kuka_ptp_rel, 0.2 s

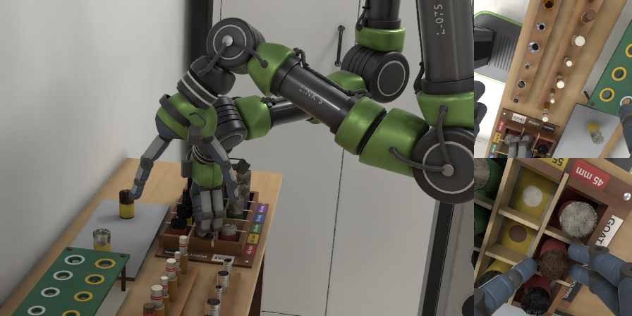R joints -39 -8 94 -39 -93 -80, 369 -77 51, 0 0 -100, -49 87 0, 31, tips 0 -25 145, 12 23 146, -12 23 146. L joints -20 -22 134 -22 -79 -147, 360 162 223, 0 0 -100, 96 26 0, 126, tips 0 75 145, 12 -74 147, -12 -74 147. Torso joints 820. Base. Camera 160 1187 675, 11 -93 -36, -99 -14 5

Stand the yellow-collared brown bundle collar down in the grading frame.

R: PTP_REL {A1 -0.08, A2 -0.15, A3 1.22, A4 -0.03, A5 -0.87, A6 -0.61}
R: GRIP(32.5)
R: SET_thumb({thumb_x 0.0, thumb_y -1.0, thumb_z 0.0})
R: SET_index({index_x 0.0, index_y 1.8, index_z 0.0})
